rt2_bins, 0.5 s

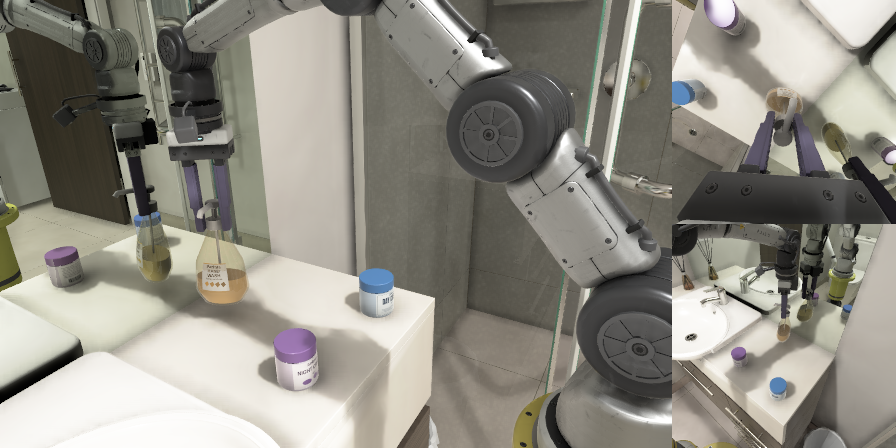R 482 -256 162, 0 0 -100, 98 18 0, 26. Camera 166 363 429, 20 -90 -38, -98 -19 -4

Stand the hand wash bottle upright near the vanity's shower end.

0 110 105 129 122 127 174 202
